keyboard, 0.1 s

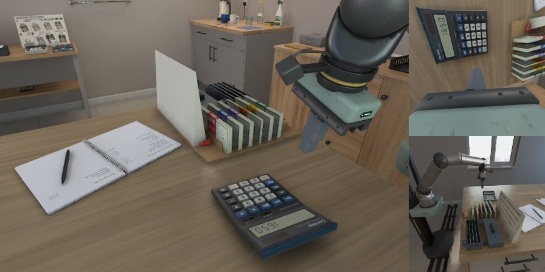R 169 229 378, -10 97 24, -36 -26 90, 0. Base. Camera 350, -1 49 87, 100 1 0

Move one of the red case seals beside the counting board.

B 1 -17 0.0
